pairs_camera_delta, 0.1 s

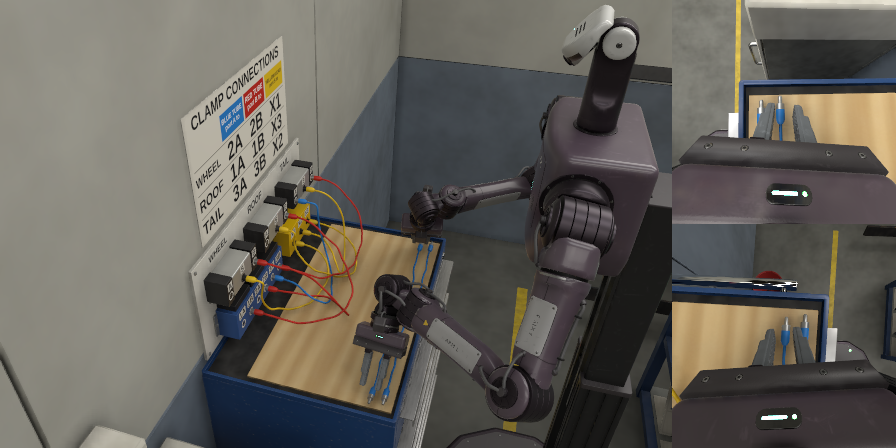R 245 44 1722, 9 42 90, 99 9 -14, 24. L 77 346 1302, -23 97 4, -92 -23 33, 24. Base. Camera 1085, 0 -81 -58

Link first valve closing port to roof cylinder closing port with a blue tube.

R: position x=+0 y=+4 z=+5 rotation rx=+0.1 ry=+2.3 rz=+1.9 | L: position x=+1 y=+4 z=+3 rotation rx=+0.0 ry=+0.0 rz=+0.1 | base forward=+0 left=+0 turn_left=+0.0
